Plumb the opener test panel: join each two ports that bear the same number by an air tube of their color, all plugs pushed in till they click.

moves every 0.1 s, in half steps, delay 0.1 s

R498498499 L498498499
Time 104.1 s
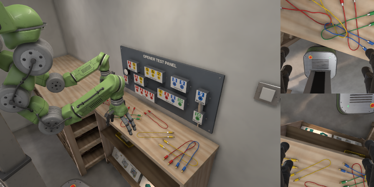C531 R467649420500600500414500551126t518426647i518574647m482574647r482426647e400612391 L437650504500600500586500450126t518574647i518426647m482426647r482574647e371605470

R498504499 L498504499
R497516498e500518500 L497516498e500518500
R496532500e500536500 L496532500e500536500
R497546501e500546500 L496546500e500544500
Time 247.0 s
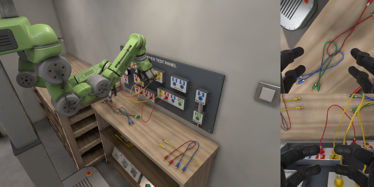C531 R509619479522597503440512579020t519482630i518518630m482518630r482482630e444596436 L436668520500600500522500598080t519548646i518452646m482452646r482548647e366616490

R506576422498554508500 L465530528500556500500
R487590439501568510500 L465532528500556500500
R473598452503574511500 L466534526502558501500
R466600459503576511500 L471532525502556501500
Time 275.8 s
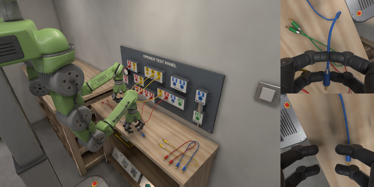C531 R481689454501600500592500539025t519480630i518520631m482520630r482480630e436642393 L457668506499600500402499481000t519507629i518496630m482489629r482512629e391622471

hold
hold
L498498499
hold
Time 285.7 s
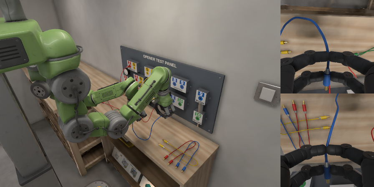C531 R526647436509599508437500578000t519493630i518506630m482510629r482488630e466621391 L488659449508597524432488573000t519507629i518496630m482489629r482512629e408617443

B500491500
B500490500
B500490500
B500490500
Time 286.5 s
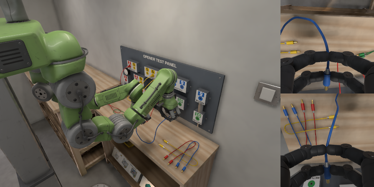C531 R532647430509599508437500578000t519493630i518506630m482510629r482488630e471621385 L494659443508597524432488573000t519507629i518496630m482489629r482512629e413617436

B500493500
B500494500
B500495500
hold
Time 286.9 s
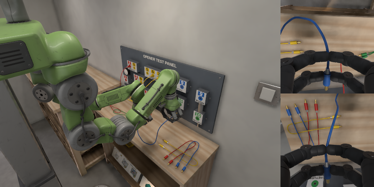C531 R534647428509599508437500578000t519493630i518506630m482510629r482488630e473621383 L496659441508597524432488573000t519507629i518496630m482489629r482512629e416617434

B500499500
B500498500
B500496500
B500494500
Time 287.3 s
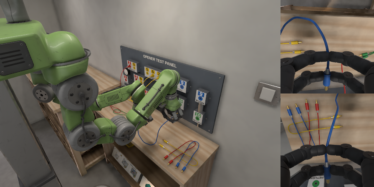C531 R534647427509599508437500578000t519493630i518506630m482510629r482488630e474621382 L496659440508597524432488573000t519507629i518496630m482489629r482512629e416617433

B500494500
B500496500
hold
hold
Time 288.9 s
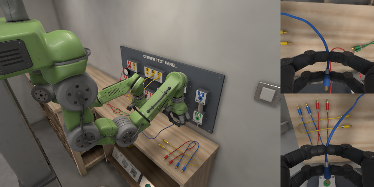C531 R542647419509599508437500578000t519493630i518506630m482510629r482488630e477619378 L498657456508597524432488573000t519507629i518496630m482489629r482512629e416617437

R487498513e494492503 L608494517e601464511
R471498529e489494507 L603500530500498500500e602456516
R470498531e487492506 L589506541e590458521
R476496525e491492507 L574512544e570462523
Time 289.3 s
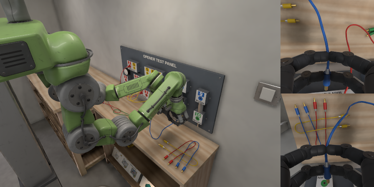C531 R539647422509599508437500578000t519493630i518506630m482510629r482488630e476618379 L521657462507597524432487572000t519507629i518496630m482489629r482512629e437608439

R481496517e494494503 L551510535
R486498512 L529508522
R491498507 L513504510
hold
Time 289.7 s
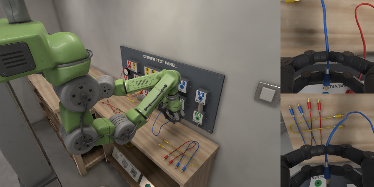C531 R536647426509599508437500578000t519493630i518506630m482510629r482488630e474617379 L531660469508597524432488572000t519507629i518496630m482489629r482512629e449602443

hold
R496498500
hold
hold
hold
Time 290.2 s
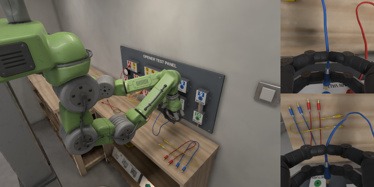C531 R536647426509599508437500578000t519493630i518506630m482510629r482488630e474617379 L531660469508597524432488572000t519507629i518496630m482489629r482512629e449602444

R496498500 L496496500
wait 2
L497498501
hold
R497498501 L503498506
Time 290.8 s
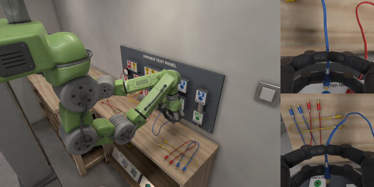C531 R536647426509599508437500578000t519493630i518506630m482510629r482488630e474617379 L531659469508597524432488572000t519507629i518496630m482489629r482512629e449602444

L512498514500498500500
L517498519
R497498501 L515496518
L511496516
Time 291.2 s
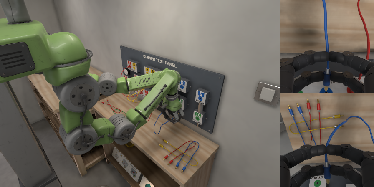C531 R536647426509599508437500578000t519493630i518506630m482510629r482488630e474617379 L534659472508597524431488572000t519507629i518496630m482489629r482512629e452599445

L509496512
L505498508
L502498504
L502492504
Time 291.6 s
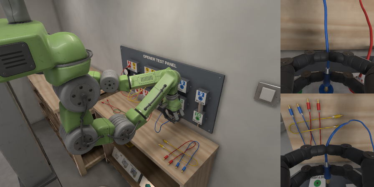C531 R536647426509599508437500578000t519493630i518506630m482510629r482488630e474617379 L537659474508597524431488572000t519507629i518496630m482489629r482512629e455596446

L502484504
L504480505
L506478506
L508478507
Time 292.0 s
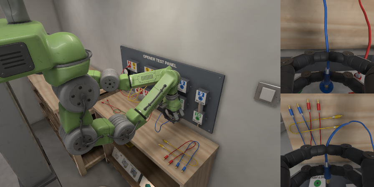C531 R535647426509599508437500578000t519493630i518506630m482510629r482488630e474617379 L537657474508597524431488572000t519507629i518496630m482489630r482512630e456594447

L508484507
hold
L505496508
L504500509
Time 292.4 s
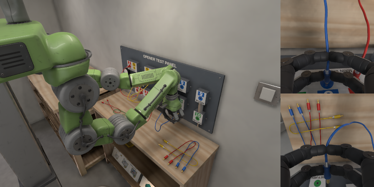C531 R535647426509599508437500578000t519493630i518506630m482510629r482488630e474617379 L538656474507597524431488572000t519507629i518496630m482489630r482512630e457593447

L502498508
hold
hold
hold
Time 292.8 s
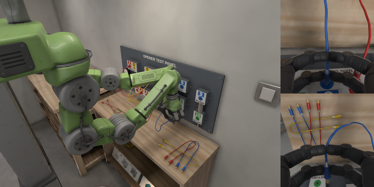C531 R536647426509599508437500578000t519493630i518506630m482510629r482488630e474617379 L538657474508597524431488572000t519507629i518496630m482489630r482512630e457593447

L500498504505504496500t500485490i500522482m500523484r500477484
L499502506507508492500t500479482i500531469m500532472r500468472
Lt500478482i500532468m500532471r500467471
L501496505m500533471
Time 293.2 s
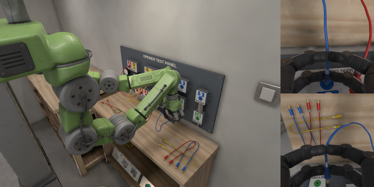C531 R536647426509599508437500578000t519493630i518506630m482510629r482488630e474617379 L538657475511596526433488574000t519506629i518497630m482489629r482511629e455596446

L507492509
L511490513
L514488515
L515486518
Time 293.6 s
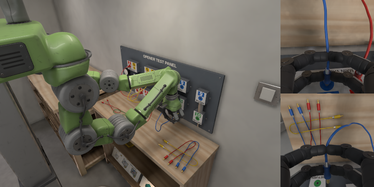C531 R535647426509599508437500578000t519493630i518506630m482510629r482488630e474617379 L538658475511596526433488574000t519506628i518497629m482490629r482511629e455596447

L518484520
L518484520
L518484520
Lm500532471
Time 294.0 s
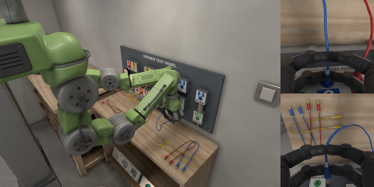C531 R535647426509599508437500578000t519493630i518506630m482510629r482488630e474617380 L539657476511596526433488574000t519506628i518497629m482490629r482512629e457594447

hold
hold
L505492508i500531469m500532472r500467472
L497498501t499486489i500523480m500525481r500474481
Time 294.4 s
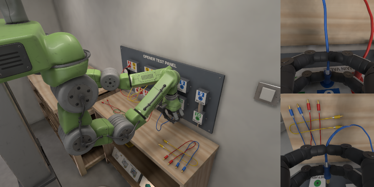C531 R535646426509599508437500578000t519493630i518505630m482510629r482488630e474617380 L539657476511596526433488574000t519506628i518497629m482490629r482512629e457593447

L496498500t499500497i500504494m500508494r500491494
L496496500t499511502i500487501m500494501r500505501
L494486494t500512503i500484501m500492501r500507501
L488472486t500512503i500484502m500491502r500508502
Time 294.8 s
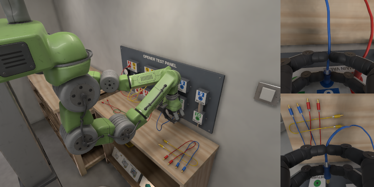C531 R536647426509599508437500578000t519493630i518505630m482510629r482488630e474617380 L539657476512596526433488574004t518512629i518491629m482487630r482513630e455596447

L468458467t500505501i500491501m500495501r500505501
R497496498 L446450454t500501500i500498500m500499500r500501500
R503494490 L417460456494500503500t500498500
R508490486 L392476467487500506500i500502500
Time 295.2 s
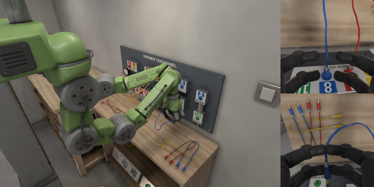C531 R536647426509599508437500578000t519493630i518505630m482510629r482488630e474617379 L532648468512596526434489574023t518519631i518480630m482481631r482519631e449600443

R501472505e506498501 L379488484480498511500e422520507
R487450530 L377492500476498514500
R467442555 L387494507473500514500
R453444572 L397496509476500514500
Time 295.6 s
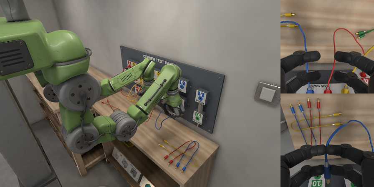C531 R535639429509599508437500578000t519493630i518505630m482510629r482488630e476614381 L506645465506599511434496575020t518518631i518482630m482482631r482518630e432605444

R449446579 L426496507482500510500
R453450584 L451498504490500508500
R469458591 L477498500
R489468593 L493500500
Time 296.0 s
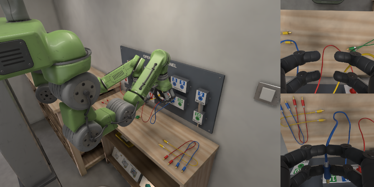C531 R525629447509599507437500578000t519493630i518505630m482510629r482488630e475604389 L492645466501600501434500575020t518518631i518482630m482482631r482518630e421605446

R513482589
R530498578
R531504553
R521504527
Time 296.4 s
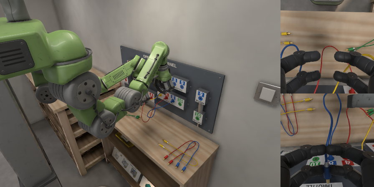C531 R529626465509599507438500578000t519493630i518505630m482510629r482488630e481598404 L492645466500600501434499575020t518518631i518482630m482482631r482518630e421604446

R510500506
hold
hold
hold
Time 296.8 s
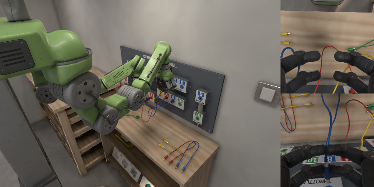C531 R531626467509599508437500578000t519493630i518505630m482510629r482488630e484598407 L492645466500600501434499575020t518518631i518482630m482482631r482518630e421604445

hold
hold
R498500499
hold
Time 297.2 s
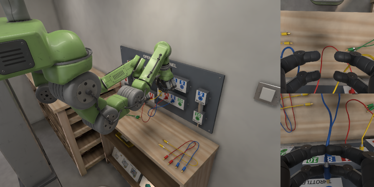C531 R532627468509599508437500578000t519493630i518505630m482510629r482488630e484599407 L492645466500600501434499575020t518518631i518482630m482482631r482518630e421604446

R499498497
L498500499
L498500499
hold
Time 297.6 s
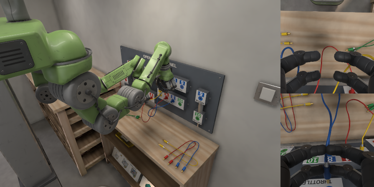C531 R532627467509599508437500578000t519493630i518505630m482510629r482488630e484599407 L492645466500600501434499575020t518518631i518482630m482482631r482518630e421604446

hold
R508496510
R518494517500498500500e518484517
R519496518e516484516
R517498515e513488513
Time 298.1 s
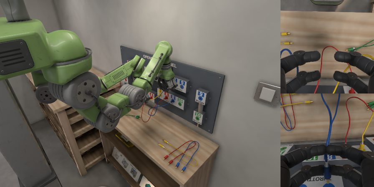C531 R534626470509599508437500578000t519493630i518505630m482510629r482488630e486597409 L492645466500600501434499575020t518518631i518482630m482482631r482518630e421604446

R513498510501500498500
R508496507
R504498505
R505496503
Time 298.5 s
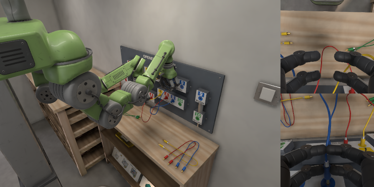C531 R537627472509599508437500577000t519493630i518505630m482510629r482488630e488595412 L492645466500600501434499575020t518518631i518482630m482482631r482518630e421605446

R505492503
R504488505
R506486506
R509484505
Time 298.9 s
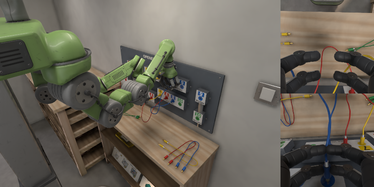C531 R538626473509599508437500577000t519493630i518505630m482510629r482488630e489594412 L492645466500600501434499575020t518518631i518482630m482482631r482518630e421605446

R505488503
R503490502m500486492
R503496502
R503500502
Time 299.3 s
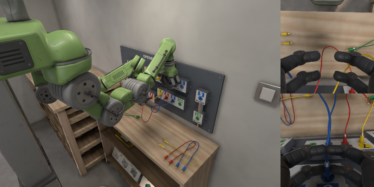C531 R538624474509599508437500577000t519493630i518505630m482511630r482488630e490593413 L492645466500600501434499575020t518518631i518482630m482482631r482518630e421605446

Ri500485490
hold
hold
R503502499503498495500t500515489i500477482m500478484r500523484
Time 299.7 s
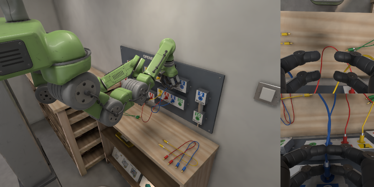C531 R538625474509599508437500577000t519493630i518505630m482511630r482488630e490593413 L492645466500600501434499575020t518518631i518482630m482482631r482518630e421605446

R503504499508496491500t500522481i500469469m500469472r500532472
R503504499t499523480i500468468m500468471r500532471
R504498500501498498500t499522481
R507496504t499521483i500469471r500532472
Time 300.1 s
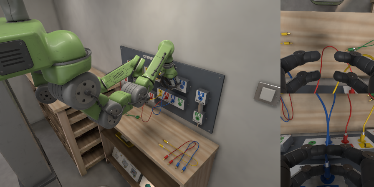C531 R539626474513598512435499576000t519494628i518504629m482511629r482489629e488597411 L492645466500600501434499575020t518518631i518482630m482482631r482518630e421605446

R511494509i500469470
R514492511
R516490512501500498500t501522482
R518490513
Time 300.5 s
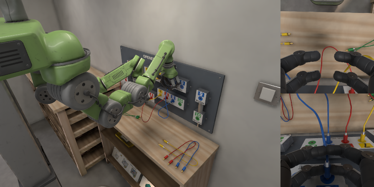C531 R539626474513599511435500576000t517494629i518504629m482510629r482489629e489596412 L492645466500600501434499575020t518518631i518482630m482482631r482518630e421605446

R514490511t501522481
Ri500468467
Rm500468471r500533471
Rt500523480
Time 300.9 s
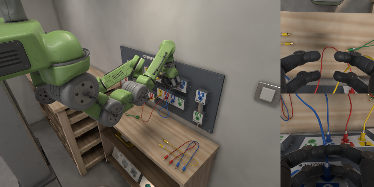C531 R540626475512599511435499576000t518494630i518504630m482510629r482489629e490596413 L492645465500600501434499575020t518518631i518482630m482482631r482518630e421604446

hold
hold
R507494504t501522480i500468468m500468472r500533472 L492504493t500501500
R500498500t501515487i500476479m500475481r500526481 L477510480
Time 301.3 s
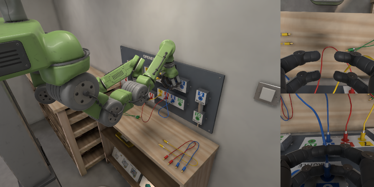C531 R540626475513599512435499576000t518494630i518505630m482510629r482489629e490596413 L491645465500600501434499575020t518518631i518482630m482482631r482518630e421604446

R498498499t500501496i500495493m500492494r500509494e498502499 L452518463e444512476
R497496498t500490501i500512500m500506501r500495501e498500499 L428528448e422520470
R496486495501500498500t500488501i500515501m500508501r500493501e497494498 L409546453e407534473
R491474488502500497500t500488501i500515501m500509501r500492501 L400564476
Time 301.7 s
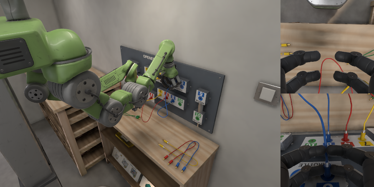C531 R540625474513598512435500576004t518489629i518509629m482513630r482487630e489597412 L480650457500600501434500575021t518519631i518482630m482482631r482518630e410608441

R481458466503500495500t500494501i500507501m500505501r500495501 L408570518
R474450438504500493500t500499500m500501500r500499500 L415572554
R487466409506500494500t500502500i500499500 L419564575
R507490390506500494500r500501500 L421552583
